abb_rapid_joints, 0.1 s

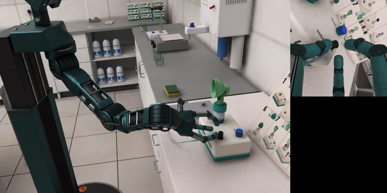R joints 38 59 61 57 -112 10, 694 -233 130, 89 24 -38, 42 -75 51, 26, tips 0 -22 152, 18 10 152, -19 11 152. Torso joints 579. Base. Camera 575 -1030 682, -13 88 -46, 99 11 -7
MoveAbsJ [38.0,58.8,60.7,57.5,-112.4,10.0], vmax, fine, tool0;
g_MoveTo 26.1;
Set_thumb [0.0,-21.8,152.5];
Set_index [17.9,10.4,152.5];
Set_middle [-18.7,10.8,152.3];
Set_torso [578.6];
Set_base [0.0,0.0,0.0];

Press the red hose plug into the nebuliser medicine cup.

MoveAbsJ [37.6,49.9,79.5,59.4,-111.0,18.2], vmax, fine, tool0;
g_MoveTo 27.2;
Set_thumb [0.0,-21.2,152.4];
Set_index [18.5,10.8,152.7];
Set_middle [-18.9,10.8,152.4];
Set_base [-0.1,0.0,0.0];
